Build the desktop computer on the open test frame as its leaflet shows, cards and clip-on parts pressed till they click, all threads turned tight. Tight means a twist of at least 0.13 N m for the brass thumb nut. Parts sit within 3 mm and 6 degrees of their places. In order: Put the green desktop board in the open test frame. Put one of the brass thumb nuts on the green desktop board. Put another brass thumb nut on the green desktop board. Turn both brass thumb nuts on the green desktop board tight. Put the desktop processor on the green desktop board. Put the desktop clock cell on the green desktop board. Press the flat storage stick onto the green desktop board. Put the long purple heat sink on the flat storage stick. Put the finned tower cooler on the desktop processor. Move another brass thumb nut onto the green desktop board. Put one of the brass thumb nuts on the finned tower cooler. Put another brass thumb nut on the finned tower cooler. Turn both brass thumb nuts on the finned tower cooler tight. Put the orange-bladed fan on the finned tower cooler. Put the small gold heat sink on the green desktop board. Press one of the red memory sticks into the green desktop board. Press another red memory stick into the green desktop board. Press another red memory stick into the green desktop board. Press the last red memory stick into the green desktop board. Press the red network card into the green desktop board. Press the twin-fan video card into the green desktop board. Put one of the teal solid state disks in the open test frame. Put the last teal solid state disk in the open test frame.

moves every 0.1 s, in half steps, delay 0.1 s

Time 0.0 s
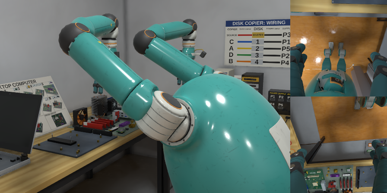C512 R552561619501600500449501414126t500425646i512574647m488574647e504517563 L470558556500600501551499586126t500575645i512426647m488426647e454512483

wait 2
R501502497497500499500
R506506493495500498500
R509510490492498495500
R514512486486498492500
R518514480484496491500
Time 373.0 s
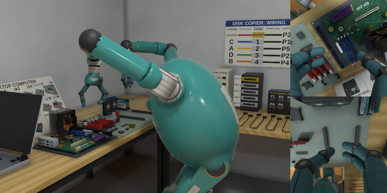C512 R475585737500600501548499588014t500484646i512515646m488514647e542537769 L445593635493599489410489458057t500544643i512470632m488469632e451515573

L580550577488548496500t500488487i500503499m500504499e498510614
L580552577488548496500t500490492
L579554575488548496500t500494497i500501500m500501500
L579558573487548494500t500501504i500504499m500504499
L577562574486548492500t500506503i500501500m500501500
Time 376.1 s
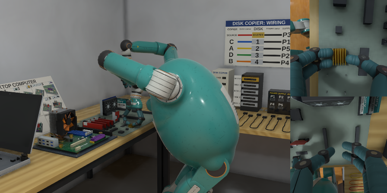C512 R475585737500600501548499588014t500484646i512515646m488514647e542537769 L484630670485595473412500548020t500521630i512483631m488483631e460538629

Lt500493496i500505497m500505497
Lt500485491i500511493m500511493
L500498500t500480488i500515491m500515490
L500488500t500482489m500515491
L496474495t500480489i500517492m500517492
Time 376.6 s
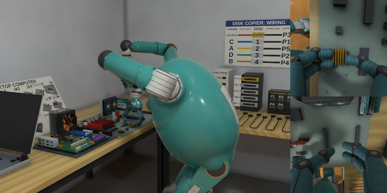C512 R475585737500600501548499588014t500484646i512515646m488514647e542537769 L484630670485595473412500548018t500520629i512484630m488484630e460538629

L475468473i500517491
L451470450m500517491
L429476431
L420484419e457472409
L416486414
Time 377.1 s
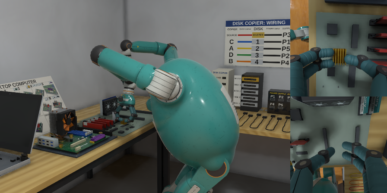C512 R475585737500600501548499588014t500484646i512515646m488514647e542537769 L472622659486595473412500548018t500519629i512484630m488484631e454532618

R500500500 L416486414501500502500
L416488414
L416488414
L414486415
L416488414e497488401
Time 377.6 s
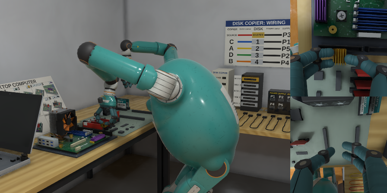C512 R475585737500600501548499588014t500484646i512515646m488514647e542537769 L448618633485596474412499548018t500519629i512484630m488484631e444527583

L416494414
L421500416
L440524433
L463540454
L483532478
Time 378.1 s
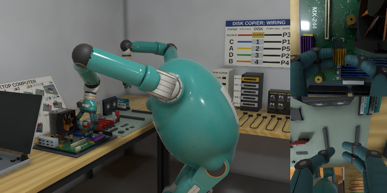C512 R475585737500600501548499588014t500484646i512515646m488514647e542537769 L431621615485596474412500548018t500519629i512484630m488484631e445529565

hold
hold
hold
L502500499
L504500499499502503500
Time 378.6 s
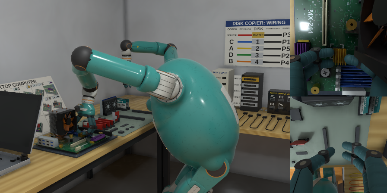C512 R475585737500600501548499588014t500484646i512515646m488514647e542537769 L430624613485595474413499548018t500519630i512484630m488484631e444531564

L505500496
L505502496500502504500
L503502497500502504500
L503502497
L499504496
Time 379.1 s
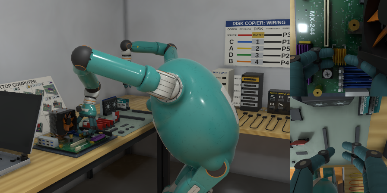C512 R475585737500600501548499588014t500484646i512515646m488514647e542537769 L431624612482595474413497550018t500519630i512484630m488484631e444531563

L499508496
L497510497
L499508498
L500506500
L501506502
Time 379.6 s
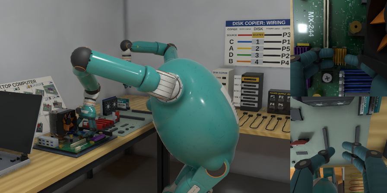C512 R475585737500600501548499588014t500484646i512515646m488514647e542537769 L430626611482595474413497550018t500519630i512484630m488484631e444532563

L500500500
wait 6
L501504502
L501508502
L501512502
L501516502
L501522502
L501526502
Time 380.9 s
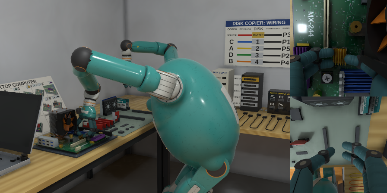C512 R476585737500600501548499588014t500484646i512515646m488514647e542537769 L430626611481595474413497550018t500519629i512484630m488484630e444532563

L501528502
L501532502
L501536502
R496502501 L498502501
L499500503
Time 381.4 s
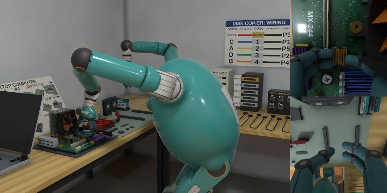C512 R476585737500600501548499588014t500484646i512515646m488514647e542537769 L430627611481595474414497550018t500520629i512484628m488485628e444533562

hold
hold
hold
hold
L498500501
hold
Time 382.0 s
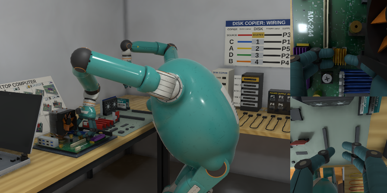C512 R475586737500600501548499588014t500484646i512515646m488514647e542537769 L430626611482595474413498550018t500519630i512484630m488484630e444532563

hold
hold
L500500500500500500500
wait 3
R488508481 L500502500t500483489i500515492m500515492
R475514462 L501504502t500492496i500507497m500507497
R463522448 L501502502t500501500i500499500m500499500
R458524439 L503498503t500502500i500498500m500498500
R456526435 L509480512t500503500i500497500m500497500
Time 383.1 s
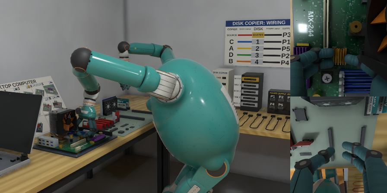C512 R470589729500600501548499588014t500484646i512515646m488514647e527542770 L430626611482595474413498550020t500521630i512484630m488483630e444532563

R458526435 L517458517500504500500t500503500i500496500m500497500
R458526435 L532444501499514496500i500496500m500497500
R456526435 L546438470498526490500t500501499m500497500
R456526433e418522471 L544436434501538485500
R455526431 L534434408502546482500t500499499
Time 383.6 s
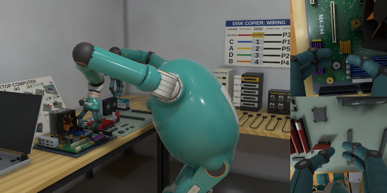C512 R459595713500600501548499588014t500484646i512515646m488514647e508549767 L437615611483595475419501559027t500524630i512479630m488480630e447526558

R456526433 L515438392502548482500t500499500
R458528435 L499442385502548482500
R458526435 L491442386502548482500
R456526433 L489444385500548483500
R456526433 L486444383503550486500
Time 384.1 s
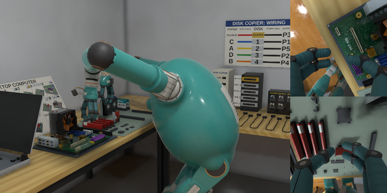C512 R446603693501600501548499588014t500484646i512515646m488514647e484557752 L440597581489598486457508590027t500523629i512479630m488478630e474529517

R456526433 L482446385503550486500
R456526435 L476454385504550488500
R456526435 L467464384506552487500
R459524436 L455478387507552489500
R460524438 L448490389507550491500
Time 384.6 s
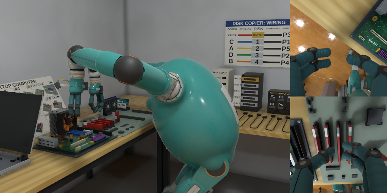C512 R435610677501600501548499588014t500484646i512515646m488514647e473561740 L435585553495600495498505600027t500523629i512479630m488478630e491537505

R466520449499502503500 L450498406506544493500
R475516462 L457500426505536496500
R486508480 L474500459501522497500
hold
hold
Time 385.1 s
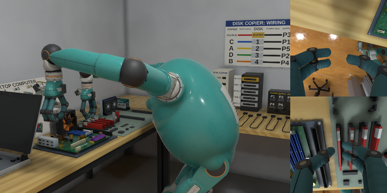C512 R428614665500600501549499587014t500484646i512515646m488514647e466564728 L424584530500600502532498595027t500523629i512479630m488478630e493538504

hold
hold
hold
R483514513499498498500e497518503 Le498516501
R470530522
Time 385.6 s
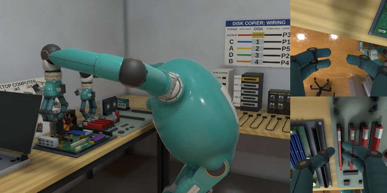C512 R427614665500600501549499587014t500484646i512515646m488514647e466564728 L424584530500600501533499595027t500523629i512479630m488478630e492538504

R475538518499498498500
R488532507
R498528501
hold
hold
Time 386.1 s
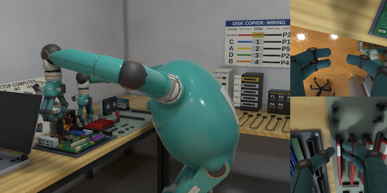C512 R423623668501600500548499588014t500484646i512515646m488514647e466570728 L424584530500600501533499595027t500523629i512479630m488478630e492540504

hold
Rt500506500i500496500m500495500
hold
Rt500506500i500495500m500494500
Rt500506500i500495500m500494500
Rt500501499i500495500m500499499
Rt500505498i500498499m500496498
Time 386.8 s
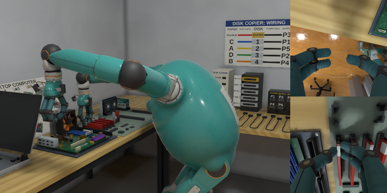C512 R423623668501600500548499588004t500490646i512510647m488510647e466570728 L424584531500600501533499595027t500523629i512479630m488478630e492540504

Rt500512494i500493496m500491495
Rt500519491i500488494m500486494
R500496500t500520489i500486493m500484493
R500486500t500519490
R498476501t500518490
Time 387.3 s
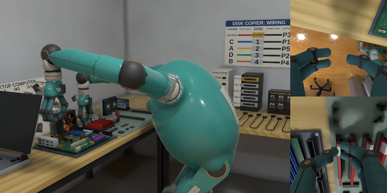C512 R423622668501600500548499588000t500492645i512509646m488509646e466570728 L424584531500600501533499595027t500523629i512479630m488478630e492540504

R498468501
R482460498
R450454493498500501500
R433460465496500501500
R438470425496500501500
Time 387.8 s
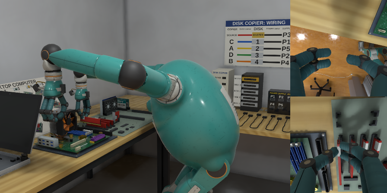C512 R418613668500600500548500588000t500492645i512509646m488509647e464565725 L424584531500600501533499595027t500523629i512479630m488478630e492540504

R456480395496500501500
R476488381496500501500
R488502389496500501500
R493520413497500503500
R495526448
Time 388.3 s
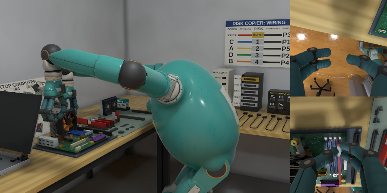C512 R407609640500600496548503588000t500492645i512509646m488509647e457561695 L424584530500600501533499595027t500523629i512479630m488478630e492540504

R498516477
R500504496
R502500499498500501500
hold
hold
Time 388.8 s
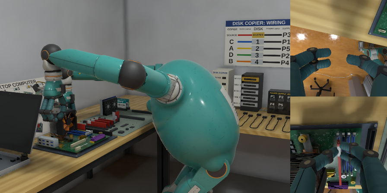C512 R407612635499600495548505588000t500492645i512509646m488509647e457562693 L424584531500600501533499595027t500523629i512479630m488478630e492540504

hold
R500500500499500498500
R500502500
R499504498
R499506498
R500508500
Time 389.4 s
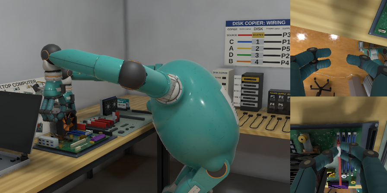C512 R407613635500600495548505588000t500492645i512509646m488509647e457563692 L424584531500600501533499595027t500523629i512479630m488478630e492540504

R500510500
R500512500
R500512500
R500512500
R500512500
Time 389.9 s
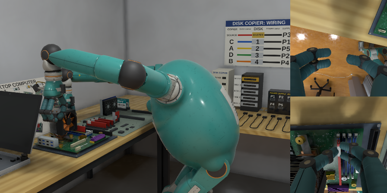C512 R407615635500600495548505588000t500492645i512509646m488509647e457564693 L424584531500600501533499595027t500523629i512479630m488478630e492540504

R500510500
R500508500
R500508500
R500508500
hold
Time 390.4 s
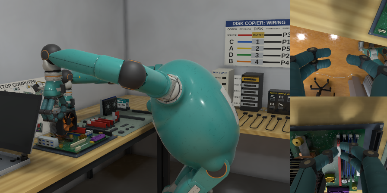C512 R407618635499600495548505588000t500492645i512509646m488509646e457565693 L424584530500600501533499595027t500523629i512479630m488478630e492540504

hold
hold
Rt500509496i500493497m500492497
Rt500501500i500499500m500499500
Rt500499500i500501500m500502500
Rt500498500i500503500m500503500
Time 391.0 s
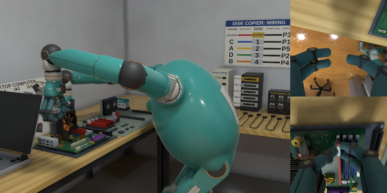C512 R407618635500600495548505588002t500490646i512509646m488509647e457566693 L424584531500600501533499595027t500523629i512479630m488478630e492540504

Rt500497499i500504499m500504499
Rt500495499i500505500m500504500
Ri500503501
Rt500497500
R500490500
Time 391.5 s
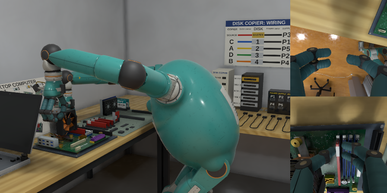C512 R407618635500600495548505588012t500485645i512515646m488514647e457566693 L424584531500600501533499595027t500523629i512479630m488478630e492540504

R500472500
R505470507491500505500
R513488518478502515500
R524506519469502520500
R535508502467500519500
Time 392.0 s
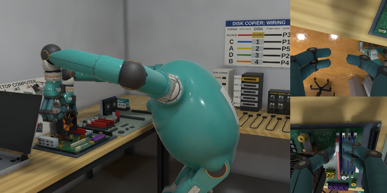C512 R408614636494599488548514587014t500484645i512515647m488514647e458565701 L424584530500600501533499595027t500523629i512479630m488478630e492540504

R544504481473500514500
R548502473
R537506480 L499500498
R517516489
R505520496
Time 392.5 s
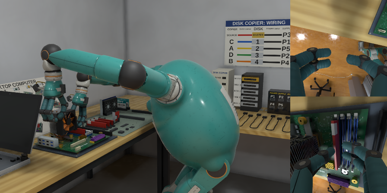C512 R419616632484594470545534582014t500484645i512515647m488514647e461573715 L424584530500600501533499595027t500523629i512479630m488478630e492540504

R500520500
R500518500
R501522502t500500501
R501524502
hold
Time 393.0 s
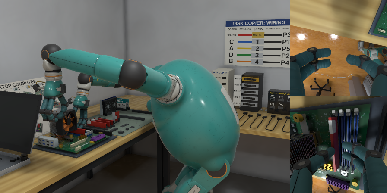C512 R419618632483594469545535582014t500484644i512515647m488514647e462574716 L424584530500600501533499595027t500523629i512479630m488478630e492540504

R499514503
R501500502t500499502
R501488502
R500480500
R500480500
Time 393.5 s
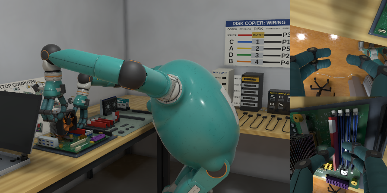C512 R419617632484594470545534582014t500484646i512515647m488514647e461573716 L423584530500600501533499595027t500523629i512479630m488478630e492540504

R500488500t500500499
hold
hold
hold
R511500534507500495500
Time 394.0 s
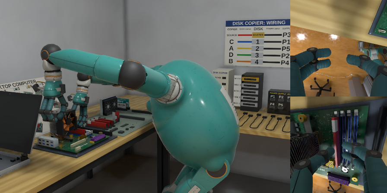C512 R419614632484594470545534583014t500483645i512515647m488514647e461572715 L423584530500600501533499595027t500523629i512479630m488478630e492540504

R524500568514500492500
R531500593519500488500
R534500602525500486500
R534498607527500486500
R533498605525500486500
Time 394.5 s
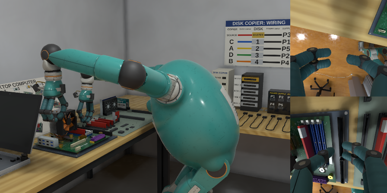C512 R426614653492599486548516586014t500483645i512515647m488514647e464569725 L423584531500600501533499595027t500523629i512479630m488478630e492540504

R530500591521500488500
R525500572517500489500
R513500540511500494500
hold
hold
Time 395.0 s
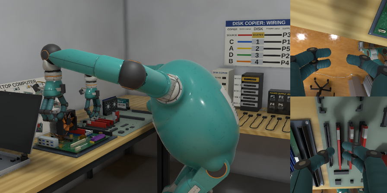C512 R432614672500600500548500587014t500483645i512515647m488514647e470565736 L423584530500600501533499595027t500523629i512479630m488478630e492540504

hold
hold
R482512509
R465526520500498500500
R470536516
